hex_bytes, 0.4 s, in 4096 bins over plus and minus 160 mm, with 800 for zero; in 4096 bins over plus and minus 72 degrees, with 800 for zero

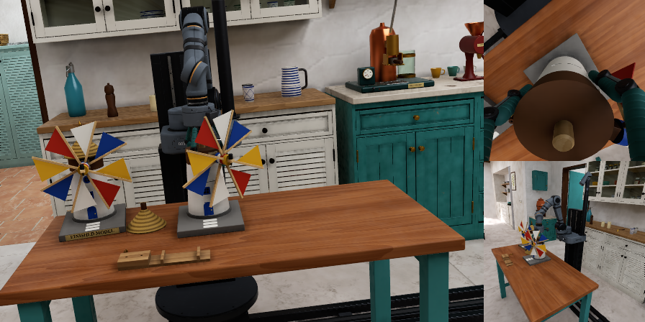R -155 414 1622, -1 100 0, 97 1 24, 110. Base. Camera 583, -2 24 97, 100 9 0

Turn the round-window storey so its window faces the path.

8068028097FE802722301800800800
